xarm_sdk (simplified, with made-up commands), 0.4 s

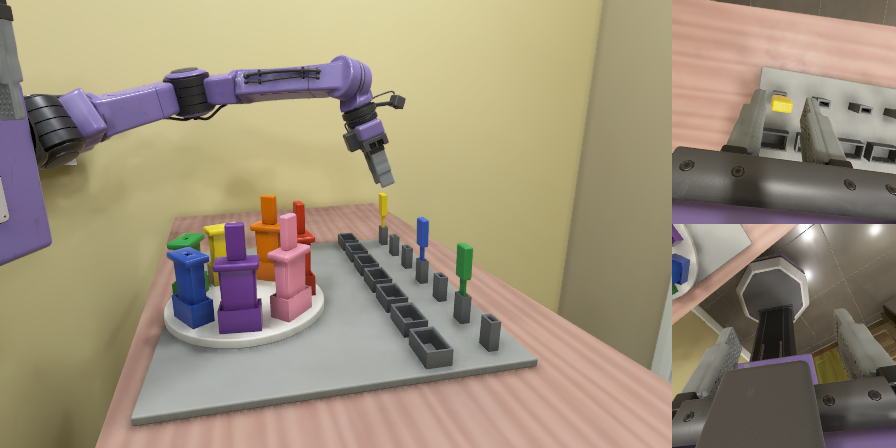R 335 -130 1177, 0 0 -100, 0 -100 0, 94. L 617 497 1026, 34 12 -93, 33 -94 0, 36. Base. Camera 646 -385 1174, -14 95 -27, 99 14 -1
right.set_servo_cartesian([334.7, -130.0, 1176.8, -180.0, 0.0, 0.0])
right.set_gripper_position(850)
left.set_servo_cartesian([617.2, 497.3, 1026.2, -179.9, -21.3, 19.5])
left.set_gripper_position(321)
base.move(0.0, 0.0, 0.0)

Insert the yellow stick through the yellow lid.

right.set_servo_cartesian([334.5, -130.0, 1176.9, -180.0, 0.0, 0.0])
left.set_servo_cartesian([617.6, 497.5, 1000.3, -180.4, -21.9, 19.2])
base.move(0.2, 0.0, 0.0)
